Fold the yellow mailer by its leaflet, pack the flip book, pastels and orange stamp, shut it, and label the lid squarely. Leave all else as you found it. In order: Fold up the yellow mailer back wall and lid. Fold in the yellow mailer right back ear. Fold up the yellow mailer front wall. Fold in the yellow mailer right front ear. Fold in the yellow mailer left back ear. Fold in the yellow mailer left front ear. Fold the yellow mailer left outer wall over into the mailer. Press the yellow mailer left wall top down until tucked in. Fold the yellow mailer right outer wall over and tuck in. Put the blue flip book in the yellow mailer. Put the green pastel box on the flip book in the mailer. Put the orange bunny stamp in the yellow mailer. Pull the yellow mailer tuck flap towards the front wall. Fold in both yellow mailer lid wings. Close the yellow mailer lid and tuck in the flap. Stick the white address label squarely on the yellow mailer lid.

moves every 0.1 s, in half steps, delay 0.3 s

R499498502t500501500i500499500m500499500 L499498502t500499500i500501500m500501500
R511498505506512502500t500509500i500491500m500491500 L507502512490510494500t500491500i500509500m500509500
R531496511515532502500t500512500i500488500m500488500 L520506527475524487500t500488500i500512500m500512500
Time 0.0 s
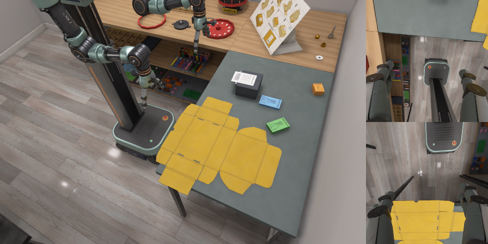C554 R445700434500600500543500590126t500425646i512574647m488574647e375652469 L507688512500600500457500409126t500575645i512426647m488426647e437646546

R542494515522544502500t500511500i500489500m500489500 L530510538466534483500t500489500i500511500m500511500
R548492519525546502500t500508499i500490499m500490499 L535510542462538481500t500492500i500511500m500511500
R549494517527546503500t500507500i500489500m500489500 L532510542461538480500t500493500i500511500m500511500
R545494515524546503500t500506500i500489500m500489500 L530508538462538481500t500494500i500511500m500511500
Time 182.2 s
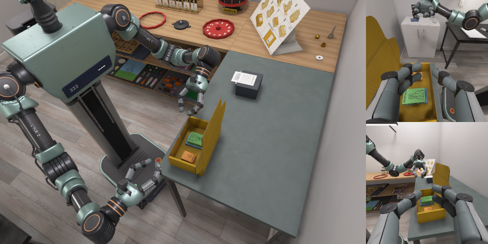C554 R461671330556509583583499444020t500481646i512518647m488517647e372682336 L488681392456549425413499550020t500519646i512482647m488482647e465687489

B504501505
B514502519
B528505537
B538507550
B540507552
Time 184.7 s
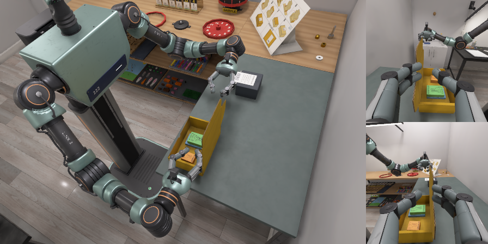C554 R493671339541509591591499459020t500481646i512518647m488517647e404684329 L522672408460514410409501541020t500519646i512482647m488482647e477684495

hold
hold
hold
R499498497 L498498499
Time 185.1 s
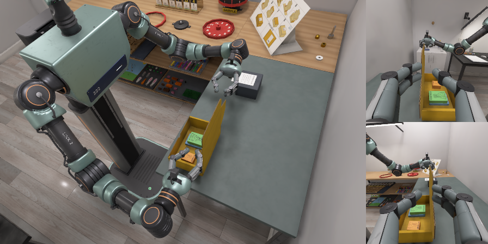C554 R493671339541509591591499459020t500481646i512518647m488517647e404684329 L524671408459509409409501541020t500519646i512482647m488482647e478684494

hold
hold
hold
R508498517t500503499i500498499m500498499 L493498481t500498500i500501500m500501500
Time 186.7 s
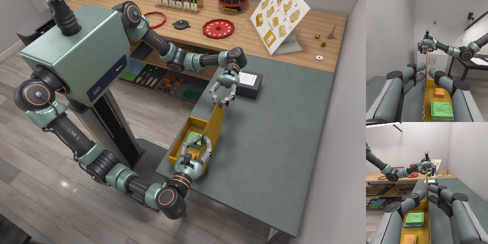C554 R502671351540508591592502460004t500489645i512510647m488510647e412685337 L520671393460509409408499540004t500511645i512490647m488490647e475688481

Rt500517490i500487493m500486492 Lt500484491i500513493m500513493
Rt500523487i500483491m500482490 Lt500477485i500519489m500519489
R497498501498500496500 L497498501499500497500t500478486i500518490m500518490
R494500501490498482500i500484492 L495502504490502482500t500478487i500518491m500518491
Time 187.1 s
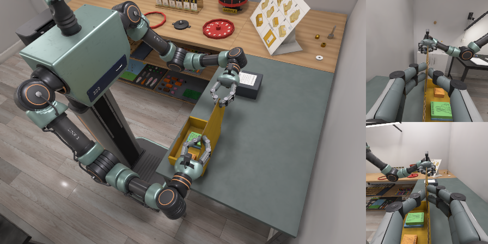C554 R502671351540508591592502460000t500491645i512507646m488507647e412685337 L520671393460509409408499540000t500508646i512493647m488492647e476688481

R492504502484496466500t500521488 L494504506482504465500
R492508502480496457500m500483492 L494508506480504457500i500519490
R493510500479496455500 L495510504481504455500
R494512501479496455500 L495514504481504455500
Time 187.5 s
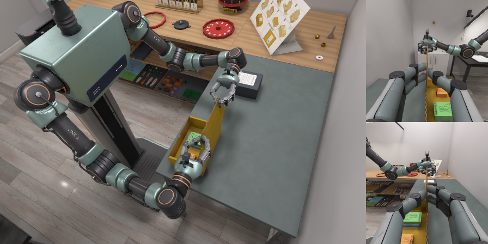C554 R502671351540509591592491461000t500492644i512507646m488506646e412685338 L520671393460508409409509541000t500507645i512493647m488493646e475688481

R494516501480496457500 L495516504481504455500
R493518500479496455500 L495518504481504455500
R493518500479496455500 L494520506481506455500
R492520502479496455500 L492520505481506455500
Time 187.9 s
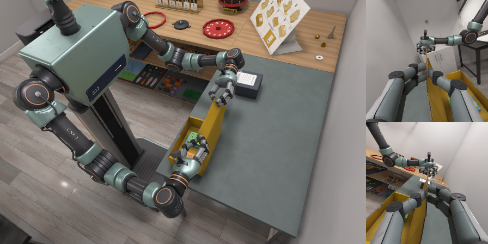C554 R500672352540508591584456467000t500492644i512507646m488506646e411686338 L518672394460508409419544539000t500507645i512492647m488494646e474689482

R491520504479496455500 L491520506481504455500
R489520502479496455500 L491520506480504454500
R491518504479494458500 L491518506481504455500
R492518502478494457500 L492518505481504455500
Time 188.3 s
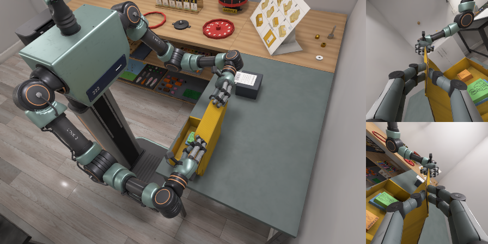C554 R498675352540508591564427478000t500493644i512507646m488507646e409687339 L517675394460508409440573533000t500507644i512493646m488493646e472690483

R493520500479496455500 L493520503481506455500
R494520501480496457500 L495520504481506455500
R496520500480494457500 L495520504481506455500
R496520500480494457500 L496520502480504457500
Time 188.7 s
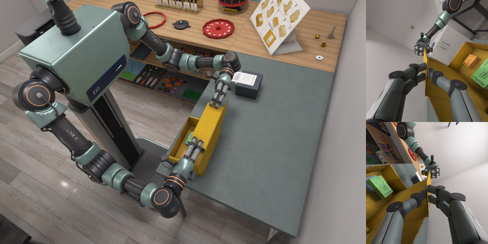C554 R497678353540509591537407493000t500493644i512507646m488507646e407689340 L515678395461508408469593522000t500507645i512493646m488492646e470691485

R498518499479496455500 L499520502480504457500
R499518497478496457500 L499520502481506455500
R501520498478496457500 L502520501481506455500
R502518497479494455500 L502520501481506455500
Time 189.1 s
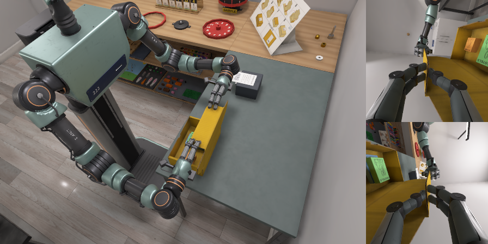C554 R496682353540508591504400507000t500493644i512507646m488507646e405690340 L515682395461508408502600508000t500507645i512493646m488493646e468692485

R502516497482494462500t500516492i500487494m500486494 L502518501484504459500t500483491i500515493m500514494
R501506498493498486500t500505497i500496498m500495498 L499506502495502485500t500494498i500505498m500505499
R497494501505502515500t500499500i500501500m500501500 L498496503509500513500t500501500i500499500m500499500
R496488500511502528500t500498500i500502500m500502500 L496490502514498526500t500502500i500498500m500498500
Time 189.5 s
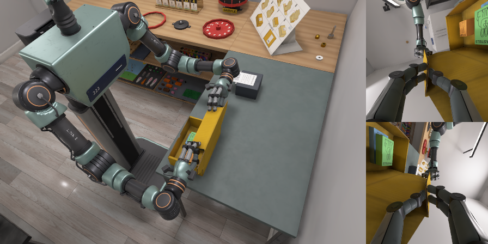C554 R496685353540508591471407521000t500493644i512507646m488507646e405690341 L515685395460508409535594493000t500507645i512493647m488493646e468692484

R497486501512502529500t500497500i500503500m500503500 L494486501515498529500t500503499i500497499m500497499
R497484501512502529500t500496500i500504500m500503500 L496486502514498530500t500504499i500497499m500497499
R496484500514502530500t500496500i500504500m500504500 L498484503514498530500t500504500i500496499m500497500
R489484484516504531500t500488500i500513499m500512500 L507484519514498533500t500512500i500488499m500488500
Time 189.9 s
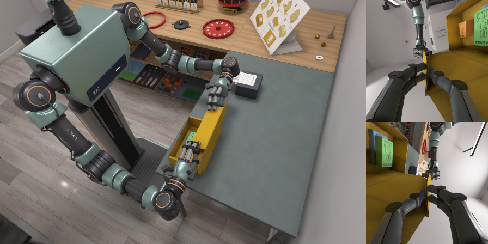C554 R496684353540509591480404518002t500490645i512509647m488510647e405690341 L515684395460509409527596498002t500509645i512490647m488490646e468692485

R480484464516504534500i500514499 L516484539515496536500t500511501i500486499m500488500
R476484449516504539500t500491501i500512499 L521484552517496537500i500487499m500491500
R475484443519504541500t500499500i500501500m500501500 L524484556519496541500t500501501i500497500m500499501
R479494448520504543500i500496500 L526492548521496542500t500499500i500504500
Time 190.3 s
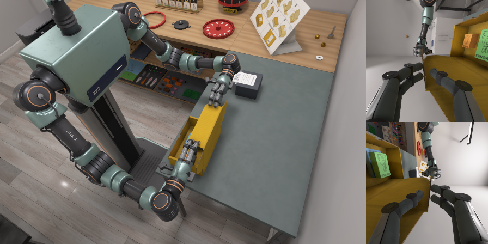C554 R495681351540508591503400508019t500482645i512518646m488517647e405689339 L516681398460509409503600508018t500517645i512481646m488483646e469691486

R485504453519504545500t500502500i500495501 L527502539521494545500i500506501m500503500
R493512460519506545500 L527510529522494543500
R494516461519506548500 L527514524523494546500i500503500
R497518465518506550500i500499500 L525516521525494547500
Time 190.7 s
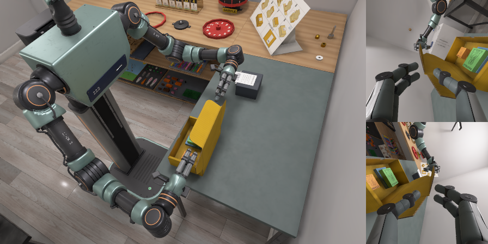C554 R491679339540509591535406494026t500478645i512522646m488521646e402686331 L522679409460510409472594522027t500521646i512476646m488479647e473687495

R497520467516506549500 L523518520526494545500i500501500
R498520473518506550500 L520520517526494545500
R500520478518506550500 L515520514525494547500
R500520486516506549500 L511520509525494547500
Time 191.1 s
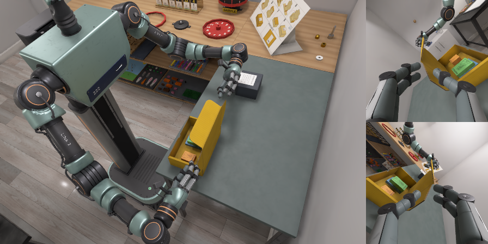C554 R490683331540512591565427480025t500479645i512521647m488520646e403683326 L528683414461512409442573535024t500521645i512480646m488480646e476684497

R499520490516506549500 L507522507526496545500
R500520496516506549500 L504522505524496544500
R503522499518506550500 L501522503526494545500
R503522502518504550500 L499524502526494545500
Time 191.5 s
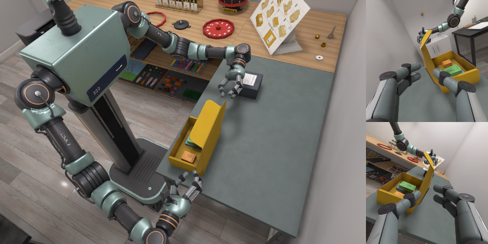C554 R491688326540515591586459469025t500479645i512521647m488520646e405680324 L531688417460515410419541543024t500521645i512480647m488480646e479683495

R502518501517504544500 L499522502524494541500
R500510500511504528500 L500512500514496526500
hold
hold
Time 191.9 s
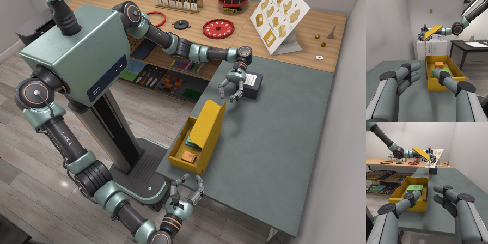C554 R492693326537517591593497463025t500479645i512521647m488520646e409678324 L532694418458517411410503544024t500521645i512480647m488480646e480683493

L496498502500500500500
hold
hold
hold
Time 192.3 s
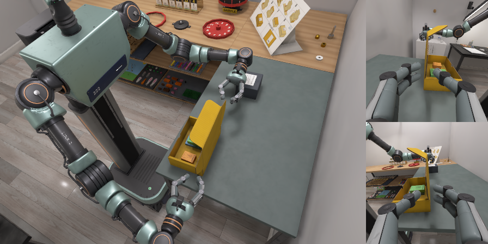C554 R492694326537517591592506462025t500479645i512521647m488520646e410677324 L532695417457518411410495542024t500521645i512480647m488480646e480683492

hold
R496498502
hold
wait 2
R501496520496498491500t500501500i500498500m500499500 L485498486495502492500t500499500i500501500m500501500
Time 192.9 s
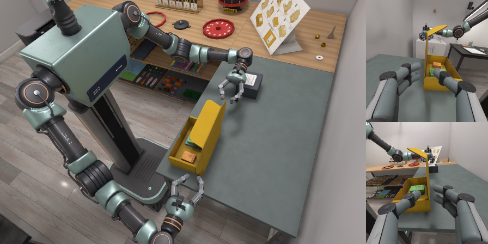C554 R492694326537517591592505462025t500479645i512521647m488520646e409677324 L532695418457518411410494542024t500521645i512480647m488480646e480683492

R505496541494498484500t500507498i500494498m500495499 L473498471491504485500t500493498i500506499m500505499
R509498549495498490500t500501500i500498500m500499500 L470496462494502487500t500498500i500502500m500501500
R512498544t500507498i500494498m500494498 L474496459t500493497i500506498m500506498
R509498527t500499501i500500501m500499501 L486498474500500500500t500500501i500501500m500501500
R502498508501500498500t500503499i500498499m500497499 Lt500495499i500505499m500504499
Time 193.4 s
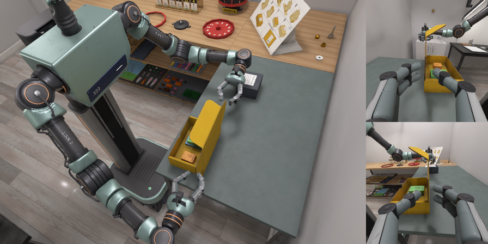C554 R492694330537517591593499463021t500481645i512519646m488519646e408680326 L530695415457517411410501544021t500519645i512481646m488481646e479684491

R499498502t500497501i500502501m500502501 Lt500493498i500506498m500505499
Rt500502501i500497501m500497501 Lt500499501i500502501m500501501
Ri500497501m500497501 Lt500499502i500502501m500502501
Rt500503500i500496500m500496500 Li500502502m500502502
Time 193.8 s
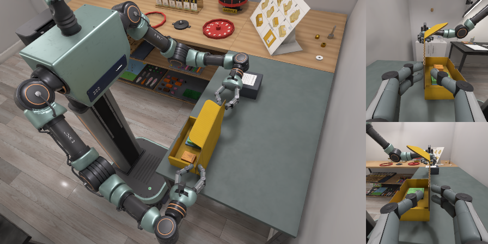C554 R494694336537517591593497463015t500484644i512516646m488516646e409682330 L527695409457518411410503544014t500515644i512485646m488484645e477686488

Rt500505500i500494500m500494500 Lt500497501i500504501m500503501
Ri500495500m500495500 Lt500496500i500505500m500504500
Rt500504500i500495500m500495500 Lt500495500i500500499m500506500
Rt500504500i500494500m500494500 Lt500495500
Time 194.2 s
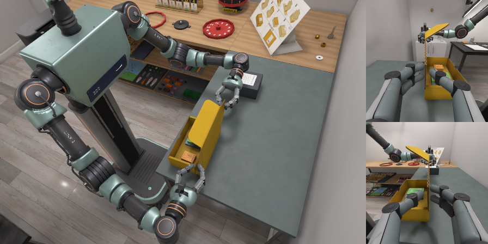C554 R494694336537517591593497463011t500485645i512513647m488513647e409682330 L527695409457517411410503544008t500512645i512488647m488487646e477686488

Rt500504501 Lt500501500m500505500
Rt500503499i500497499m500497499 Lt500492496i500508498m500507497
Rt500512494i500490495m500491495 Lt500483491i500515495m500513493
Rt500520487i500484491m500484491 Lt500476486i500520492m500518490
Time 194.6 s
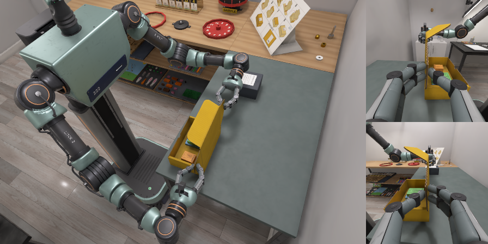C554 R494694336537517591593497463002t500490645i512508647m488508647e409682330 L527695409457517411410503544001t500508646i512490646m488491647e477686488

Rt500523486i500482490m500482490 Li500517492
Rt500523487i500481491m500482491 Li500517492
Ri500482491 Lm500518491
hold
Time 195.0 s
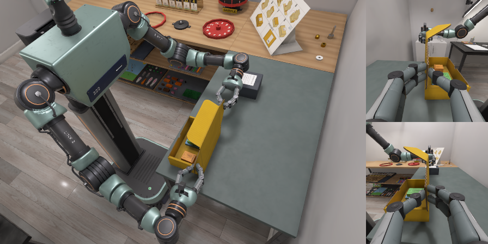C554 R494694336537517591593497463000t500492645i512507647m488506646e409682330 L527695409457517411410503544000t500507645i512493646m488493647e477686488

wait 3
R492498502500516500500 L493498503500486500500
R487498506500530500500 L488498504500470500500
R482498510500536500500 L481498507500464500500
R485498509500536500500 L481498507500464500500
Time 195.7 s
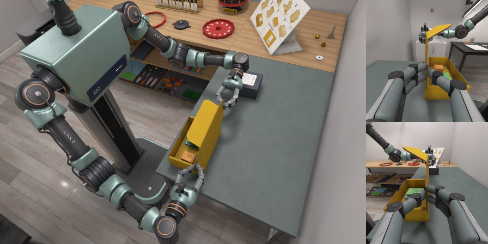C554 R495694336538517591592497462000t500492645i512506646m488506646e409682330 L527695409458517411410503543000t500507645i512493646m488493647e477686488

R488500507500536500500 L486498503500464500500
R487500509500536500500 L487500501500464500500
R485500512500536500500t500521488i500481490m500480490 L482500503500464500500
R482500517501536498500 L476500501500464500500t500479488i500518491m500520489
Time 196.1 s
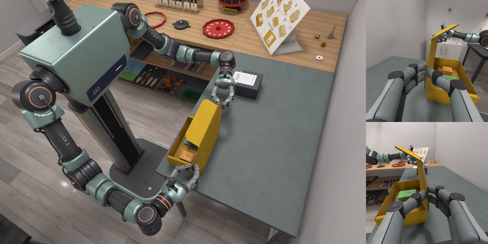C554 R492694337560518578579497439000t500493644i512506647m488507647e392691334 L524695410483518403402503518000t500506644i512493646m488492647e465689502

R477500528501534498500 L463500498500464500500
R474500540500530500500 L450500492500468500500
R479500551500522500500 L447500483500478500500
R488500549503514499500t500515492i500485493m500484493 L454500475500488500500t500485492i500515493m500515492
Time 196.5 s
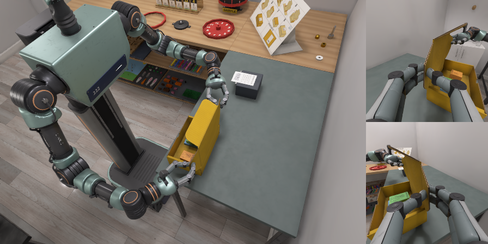C554 R489695339579518559560497420000t500493644i512507647m488507647e376696340 L521695410509518402400503491000t500506644i512492646m488492647e453688513

R495498534502504501500t500506497i500494498m500495498 L470498483t500494497i500505498m500505498
R494498520501496506500t500501499i500500501m500502501 L481498493502504504500t500499499i500500501m500498501
R493498515501492506500t500501498i500501500m500504500 L484498495504508505500t500499498i500499500m500496501
R492498512501492506500t500500498i500502500m500505500 L485498498504508505500t500500498i500498500m500495501
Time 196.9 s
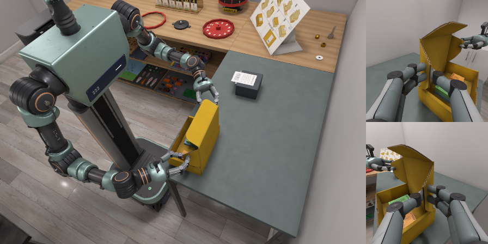C554 R485695347587517546547498412000t500490646i512508646m488505646e364699352 L512695408524518405403503476000t500508646i512491646m488493646e439689516

R491498511501492506500t500499498i500503499m500505500 L484498499504508505500t500501498i500498499m500495500
R491498511501490506500t500489499i500511499m500514500 L486498500504508505500t500511500i500491500m500488500
R492498512500486504500t500487500i500511499m500514500 L488498497503514502500t500513500i500491500m500488499
R496498514501480503500t500492501i500510499m500509500 L487498494503522502500t500510501i500491500m500491500
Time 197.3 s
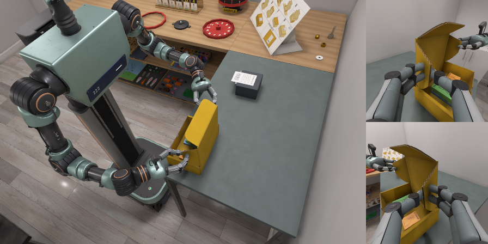C554 R484694349585520549550500413006t500488645i512512647m488510647e363700353 L509695407521520404402499479006t500510645i512487646m488489647e438689517

R501500517501472503500m500502500 L486500489502528501500t500503501m500498500
R505500522500466500500 L487500482500534500500
R509500527500464500500i500499501m500498500 L487500475500536500500i500501500m500502500
R511500524500466500500i500497501 L490500475503534499500i500503500
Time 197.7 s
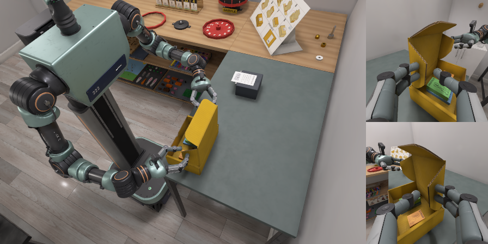C554 R482694352578522558559502419029t500478645i512525646m488522647e365699351 L507694407509523403401498490029t500522645i512475646m488477646e441689517

R502498489500474500500i500496501 L508500505501526498500
R492496450498482499500t500494500i500502500m500506500 L533496538499518497500t500506500i500498500m500495500
R495492433494482494500t500490500i500509500m500510500 L547492545498518492500t500511499i500490500m500490500
R511486438491478485500i500511500 L553486532494520484500i500488500
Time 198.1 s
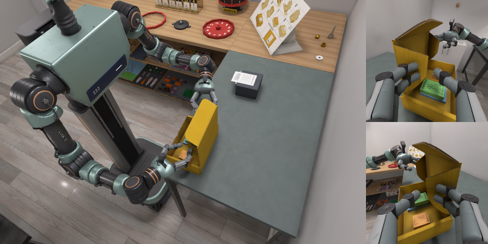C554 R484694357563522575576502435028t500478645i512525646m488521647e377699349 L505695402487523404401498513027t500521646i512475646m488479646e448693507

R526480445487474475500i500505500m500506500 L559480516490524475500t500506500i500495500
R535476449483472470500 L561476508489530469500
R538474451482470469500i500499500 L560474503488532466500i500502500
R532476457483472470500 L554474501489528469500
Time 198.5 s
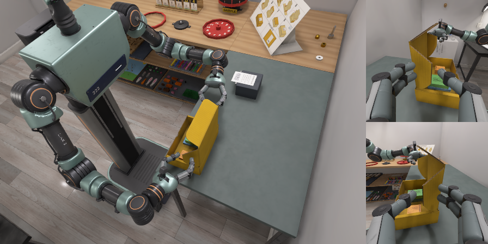C554 R485693343553521582585493448044t500469645i512532646m488529647e385694337 L515693411475521406404507527045t500531645i512467646m488471647e460688508

R518482476490482482500i500499500 L529482502494518480500
R504490493 L506492502498506492500
R494496501498500499500
L496496502
